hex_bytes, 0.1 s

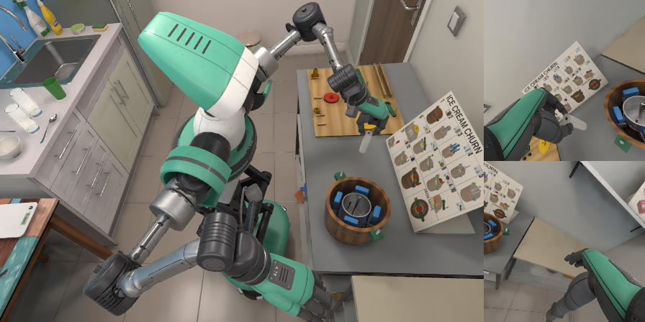R 22 573 126, 0 100 0, 94 0 -33, 96, tips 15 -12 123, 21 106 124, 4 106 125, -13 107 122, -28 104 102. L 311 699 599, 0 100 0, -99 0 14, 7, tips 16 -32 124, 16 -62 126, 7 -45 63, -11 -42 56, -22 -42 51. Base. Camera 1004, -10 80 60, 99 13 0

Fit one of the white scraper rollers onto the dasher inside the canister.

8008008008008008000008008008008008008008008008008008008008008008009288107D18017F97D9FFF800800800800800800800800800800800800800800800800800800
